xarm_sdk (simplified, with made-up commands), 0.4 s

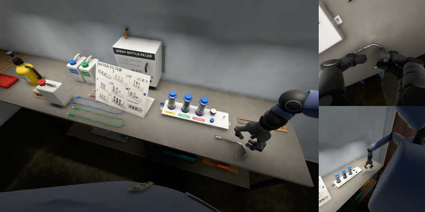R 567 -360 83, 6 -1 -100, -53 -85 -2, 24, tips 0 -24 158, 15 22 160, -15 23 160. Base. Camera 128 13 830, 58 17 -79, 28 -96 -1
arm.set_servo_cartesian([567.4, -359.7, 82.5, -178.7, -3.2, -31.8])
arm.set_gripper_position(134)
arm.move_thumb(0.0, -23.8, 158.2)
arm.move_index(15.2, 22.5, 159.7)
arm.move_middle(-15.2, 22.9, 159.6)
base.move(0.0, 0.0, 0.0)

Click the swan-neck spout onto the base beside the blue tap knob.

arm.set_servo_cartesian([553.4, -378.0, 80.0, -180.1, -1.4, -17.0])
arm.set_gripper_position(136)
arm.move_thumb(0.0, -23.8, 158.1)
arm.move_index(15.2, 22.7, 159.7)
arm.move_middle(-15.2, 23.0, 159.6)
